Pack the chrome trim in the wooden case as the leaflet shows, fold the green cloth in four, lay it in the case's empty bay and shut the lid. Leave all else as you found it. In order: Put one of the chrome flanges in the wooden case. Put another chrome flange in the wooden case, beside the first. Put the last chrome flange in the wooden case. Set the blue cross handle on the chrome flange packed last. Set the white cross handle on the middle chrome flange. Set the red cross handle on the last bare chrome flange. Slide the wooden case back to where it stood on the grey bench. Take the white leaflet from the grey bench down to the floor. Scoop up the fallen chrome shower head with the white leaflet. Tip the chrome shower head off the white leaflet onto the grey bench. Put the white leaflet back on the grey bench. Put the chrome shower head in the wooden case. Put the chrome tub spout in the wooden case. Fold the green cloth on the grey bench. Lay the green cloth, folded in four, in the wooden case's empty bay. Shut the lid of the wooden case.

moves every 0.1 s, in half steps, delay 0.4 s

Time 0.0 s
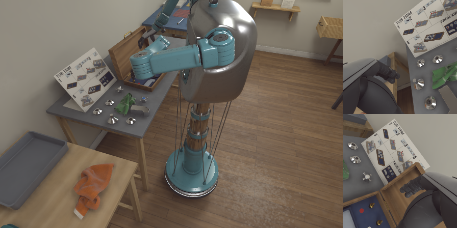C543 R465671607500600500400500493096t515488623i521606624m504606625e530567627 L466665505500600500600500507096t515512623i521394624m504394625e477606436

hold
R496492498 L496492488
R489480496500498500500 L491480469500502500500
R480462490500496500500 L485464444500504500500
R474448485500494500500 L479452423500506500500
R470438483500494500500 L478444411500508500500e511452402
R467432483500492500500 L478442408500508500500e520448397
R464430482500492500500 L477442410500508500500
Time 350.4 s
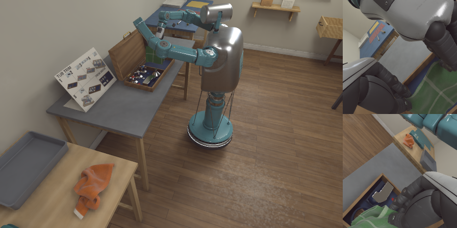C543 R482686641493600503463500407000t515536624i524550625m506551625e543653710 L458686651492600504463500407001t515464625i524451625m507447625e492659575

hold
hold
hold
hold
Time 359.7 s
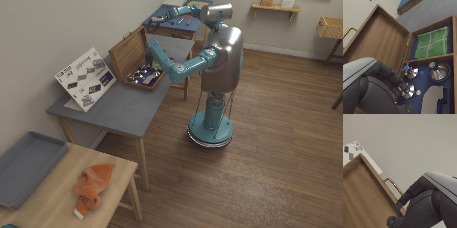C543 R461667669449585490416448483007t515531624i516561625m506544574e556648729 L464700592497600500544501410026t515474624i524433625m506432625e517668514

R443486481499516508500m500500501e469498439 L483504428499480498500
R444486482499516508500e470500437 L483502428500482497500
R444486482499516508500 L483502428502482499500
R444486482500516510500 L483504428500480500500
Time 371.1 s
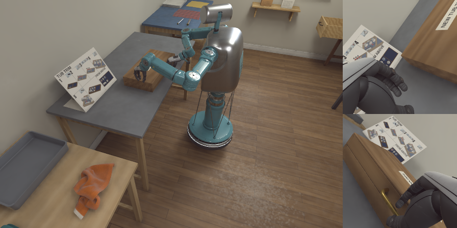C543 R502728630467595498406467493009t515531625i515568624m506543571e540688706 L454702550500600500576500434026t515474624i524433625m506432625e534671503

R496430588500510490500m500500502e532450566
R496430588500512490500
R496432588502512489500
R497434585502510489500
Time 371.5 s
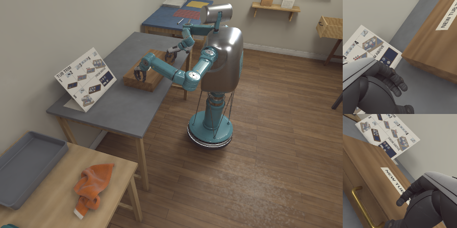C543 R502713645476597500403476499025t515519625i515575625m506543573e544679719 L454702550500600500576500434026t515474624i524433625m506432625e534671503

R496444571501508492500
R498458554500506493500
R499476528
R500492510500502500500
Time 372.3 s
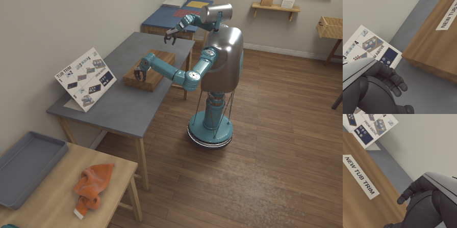C543 R502693671487599501401487509028t515517625i515577625m506543574e555668735 L454702550500600500576500434026t515474624i524433625m506432625e534671503

hold
hold
hold
hold
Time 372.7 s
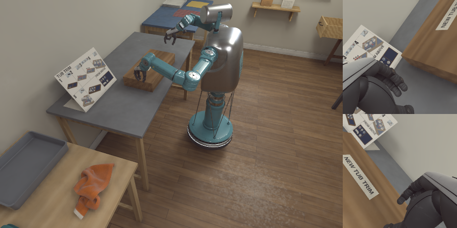C543 R502693671486599502401486510028t515517625i515577625m506543574e555668735 L454702550500600500576500434026t515474624i524433625m506432625e534671503

hold
hold
hold
hold
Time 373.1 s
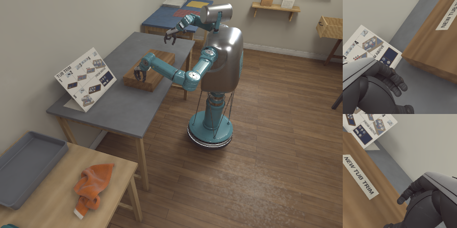C543 R502693671486599502401486510028t515517625i515577625m506543574e555668735 L454702550500600500576500434026t515474624i524433625m506432625e534671503

done
